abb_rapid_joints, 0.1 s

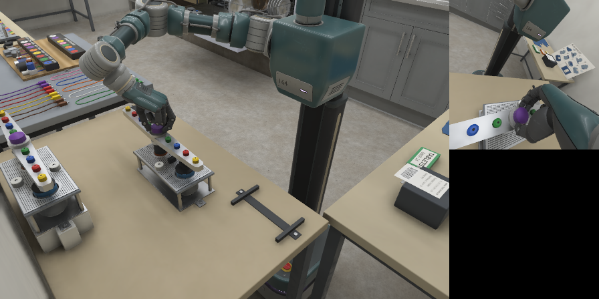R joints 103 44 -103 86 136 -94 -100, 479 -144 962, -1 -1 -100, -77 63 1, 29, tips 14 24 125, 23 69 125, 6 69 126, -10 40 66, -22 39 60. Torso joints 616. Base. Camera 834 558 1458, -52 -61 -60, -76 65 -1
MoveAbsJ [103.2,44.0,-102.9,85.8,136.2,-94.4,-99.5], vmax, fine, tool0;
g_MoveTo 29.4;
Set_thumb [13.8,24.5,124.7];
Set_index [23.4,69.1,125.4];
Set_middle [6.4,68.7,126.0];
Set_ring [-9.8,39.9,65.8];
Set_little [-21.5,39.4,59.6];
Set_torso [616.0];
Set_base [0.0,0.0,0.0];

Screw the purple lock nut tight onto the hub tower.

MoveAbsJ [105.5,52.9,-104.5,94.6,135.2,-77.5,-77.1], vmax, fine, tool0;
g_MoveTo 12.7;
Set_thumb [16.5,34.5,122.2];
Set_index [23.5,63.0,124.4];
Set_middle [6.4,63.2,123.9];
Set_ring [-9.8,40.4,63.3];
Set_little [-20.5,39.5,57.6];
Set_base [0.0,0.1,0.0];
